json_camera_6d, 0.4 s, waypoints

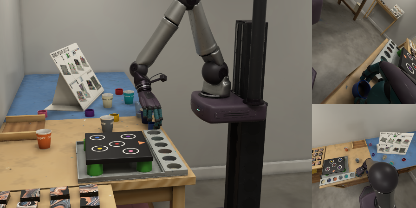R -10 82 1799, 0 97 25, 44 23 -87, 38, tips 15 19 124, 24 71 125, 6 73 126, -10 40 66, -21 39 59. Base. Camera 1399, 1 -97 -25
{"arm": {"position": [-0.010, 0.082, 1.799], "rotation": [0.899, -0.107, 0.424, 0.437, 0.230, -0.869], "gripper": 0.038, "thumb": [0.015, 0.019, 0.124], "index": [0.024, 0.071, 0.125], "middle": [0.006, 0.073, 0.126], "ring": [-0.010, 0.040, 0.066], "little": [-0.021, 0.039, 0.059]}, "base": [0.000, 0.000, 0.000]}

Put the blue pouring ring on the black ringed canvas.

{"arm": {"position": [-0.014, 0.066, 1.788], "rotation": [0.898, -0.109, 0.427, 0.441, 0.230, -0.868], "gripper": 0.021, "thumb": [0.016, 0.031, 0.122], "index": [0.023, 0.067, 0.124], "middle": [0.006, 0.067, 0.123], "ring": [-0.010, 0.040, 0.061], "little": [-0.020, 0.040, 0.055]}, "base": [0.000, 0.000, 0.000]}
